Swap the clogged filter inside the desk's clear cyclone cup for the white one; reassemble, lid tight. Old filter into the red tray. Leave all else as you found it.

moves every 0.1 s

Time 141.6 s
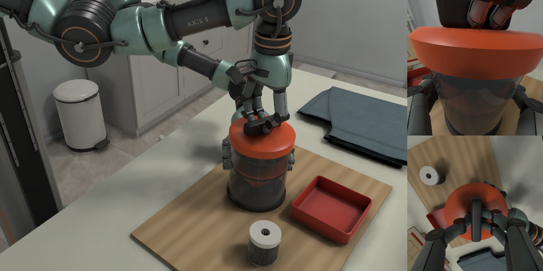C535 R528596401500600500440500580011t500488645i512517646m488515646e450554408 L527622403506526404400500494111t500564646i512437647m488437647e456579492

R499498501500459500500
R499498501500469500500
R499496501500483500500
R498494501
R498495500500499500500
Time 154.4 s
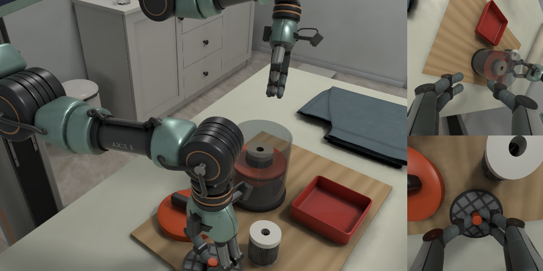C535 R503634351500600500571500430011t500486644i512514646m488513646e429574381 L538597435486587452476450417042t500530645i512471647m488471647e473563492

hold
Ri500502500m500502500
Rt500498500i500502500m500503500
Rt500497501i500502501m500504501
Rt500497502i500502501
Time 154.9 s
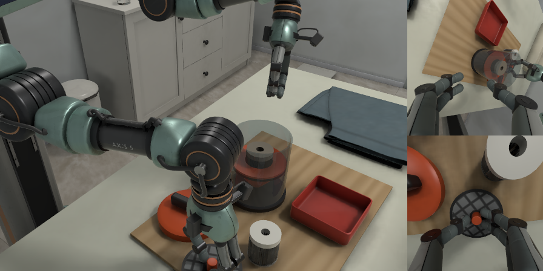C535 R503634351500600500571500430019t500482645i512518647m488518646e429574381 L538597435486587452476450417042t500530645i512471647m488471647e473563492

Rt500497502
Rt500498501i500501500
Rm500501500
hold
hold
R499498502
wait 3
R499487501501502498500t500496500i500504500m500504500
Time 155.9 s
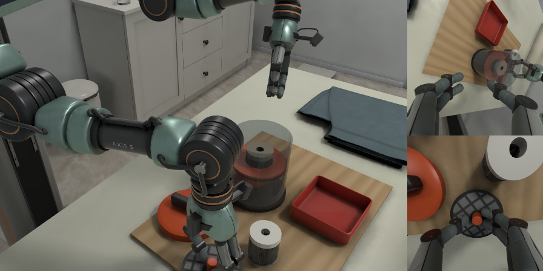C535 R503633352500600500571500430022t500480646i512519647m488519646e429574381 L538597435486587452476450417042t500530645i512471647m488471647e473563492

R499474501502505497500
R501467503504509497500t500491500i500510500m500509500
R504468506507513498500i500508500
R507474508508515501500
R508482509509516503500
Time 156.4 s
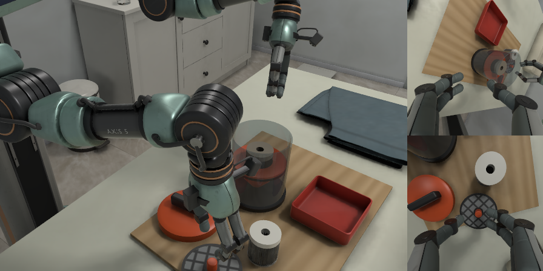C535 R505619354504600509557505418040t500471646i512528647m488528647e429572378 L538597435486587452476450417042t500530645i512471647m488471647e473563492

R509486510509516503500
R508485510509517503500
R508485511510517503500
R508485510510517503500
R508485510509516503500
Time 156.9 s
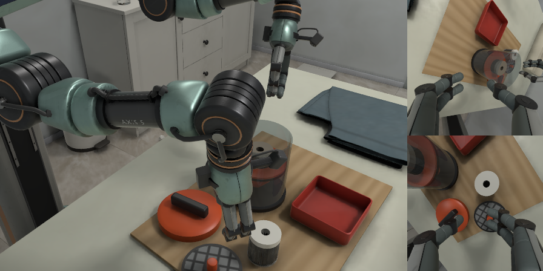C535 R510612360503597526528524407041t500470646i512529647m488529647e435565376 L538597435486587452476450417042t500530645i512471647m488471647e473563492

R508485510509516503500
R508486511509517503500
R507486511509517503500 L498499500
R508486512509516503500 L496501492
R509486514509516503500 L493503484500499500500
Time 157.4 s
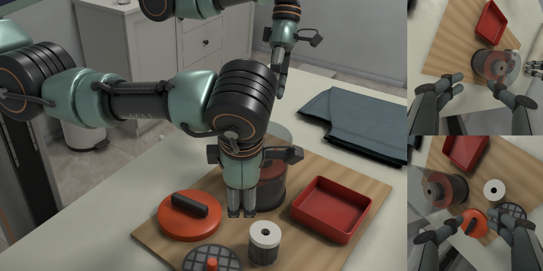C535 R515604366507591540497540409041t500470646i512529647m488529647e438560374 L537597434486587452476450417042t500530645i512471647m488471647e473563491

R509488518509515503500 L492503480
R509489523508513502500 L492504479
R510493528505509501500 L492503478
R509497531502505501500 L491503479
R507499529501502500500 L492503482
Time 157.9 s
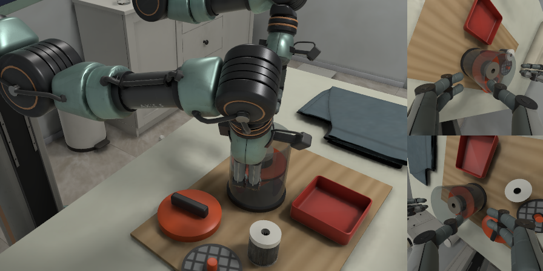C535 R521600379513587548477550416041t500470646i512529647m488529647e440562379 L534600422486587452477450416042t500530645i512471647m488471647e470561484

R505501523 L494502486
R502500513 L496500492
R500499505
hold
hold
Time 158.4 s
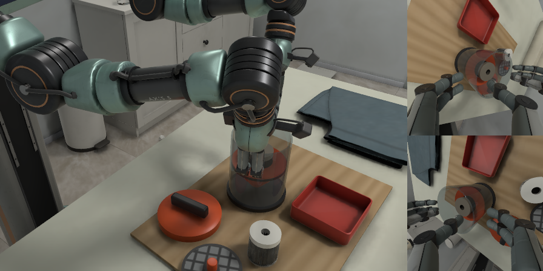C535 R523601385513586549477550417041t500470646i512529647m488529647e440563383 L532601417487587452477450417042t500530645i512471647m488471647e469560482

hold
hold
L499499502
L499499503
hold
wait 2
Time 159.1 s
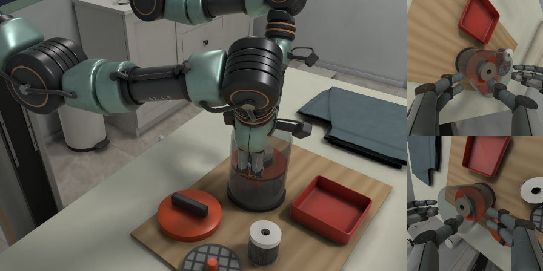C535 R523601385513586549477550417041t500470646i512529647m488529647e440563383 L532601418487587452477450417042t500530645i512471647m488471647e469561482

R498509501 L498509500
R498519501 L497519500
R498525501 L498524500
R498525501 L499525501
R498523501499500500500 L499524501
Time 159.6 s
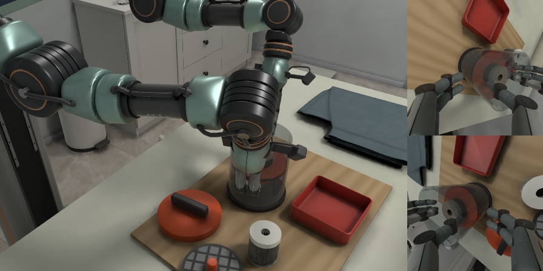C535 R523612385513586549477550417041t500470646i512529647m488529647e439564383 L532612418486587452477450416042t500530645i512471647m488471647e469562483

R499518501 L498519501
R500510504 L497510499500500499500
R500503506 L497503496
R500498506 L497498495
R500498505t500499500 L497498496
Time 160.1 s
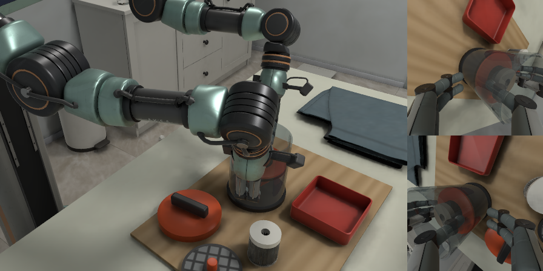C535 R523616386513587548477550416039t500473645i512529647m488529647e439565384 L532616416487587452477450416039t500527645i512471647m488471647e469562482

R500499505t500497500 L497499497t500503501
Rt500495501 Lt500505501
Rt500494501 Lt500506502
Rt500493501 Lt500507502
Rt500492502 Lt500508502
R499497503t500491502 L497497499t500509502
R499490503t500490502 L497489499t500510502
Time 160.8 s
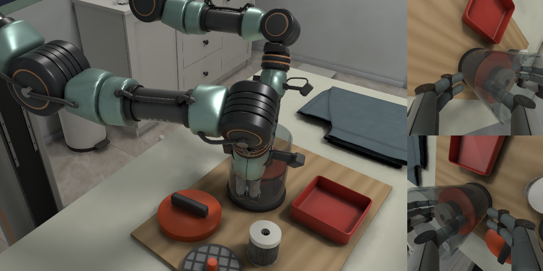C535 R523616387513587548477550416038t500474645i512529647m488529647e439565385 L532616416487587452477450416038t500526645i512471647m488471647e469562482

R500481503t500490502 L497481498t500510502
R499476503t500489502 L497477498t500511501
R499475504t500488502 L497476498
R500476504 L497476498t500512501
R500476504t500487502 L497476498t500512502
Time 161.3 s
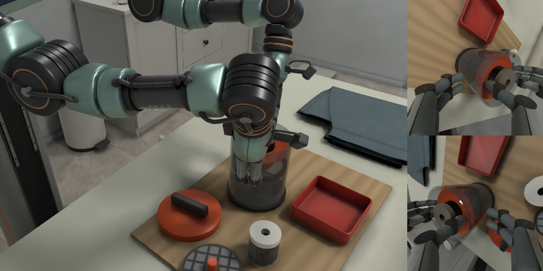C535 R523606386513587548477549416039t500473645i512529647m488529647e440564384 L532606416487587452477450416039t500527645i512471647m488471647e468561481

R501477504 L497477498t500512502
R502479504t500486502 L499479497t500513502
R505486503 L503486495
R509493502t500486501 L506492494t500513502
R512497502t500485501 L508497494t500514502
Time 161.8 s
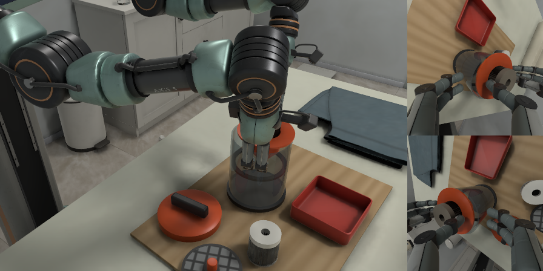C535 R525598385513587548476549416039t500472645i512529647m488529647e443560383 L534598415487587452477450416040t500528645i512471647m488471647e471557481

R512498503 L508499494
R508500503t500485502 L505500495t500515502
R504503504t500485502 L502502496
R502505505t500485502 L499503496t500515502
R501505506t500485502 L497504496t500515502
